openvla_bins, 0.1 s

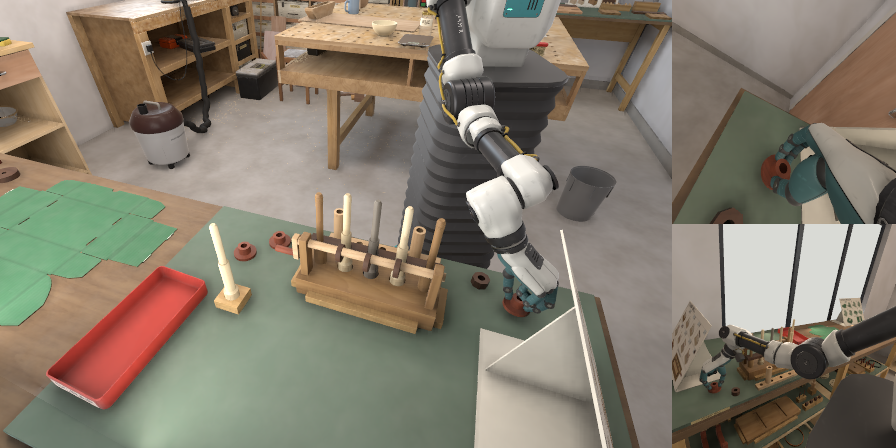R 358 145 692, 0 77 64, 82 37 -43, 20, tips 15 28 124, 24 63 126, 6 64 126, -10 43 57, -22 42 51. Base. Camera 607, 1 -76 -65

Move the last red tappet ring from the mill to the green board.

129 130 130 128 128 129 15 128 127 128 128 128 128 128 128 128 128 127 129 128 128 128 128 128 128
